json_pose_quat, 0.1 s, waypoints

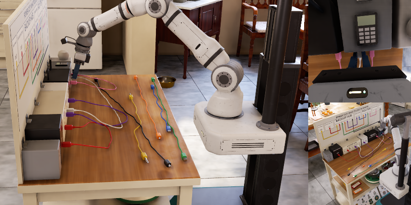R 694 -313 816, 28 0 -96, 3 -100 0, 14. Base. Camera 555 1654 1471, -11 -92 -37, -99 11 3
{"arm": {"position": [0.694, -0.313, 0.816], "rotation": [0.000, 0.990, 0.013, 0.139], "gripper": 0.014}, "base": [0.000, 0.000, 0.000]}

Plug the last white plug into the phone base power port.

{"arm": {"position": [0.693, -0.313, 0.817], "rotation": [0.000, 0.990, 0.006, 0.140], "gripper": 0.024}}
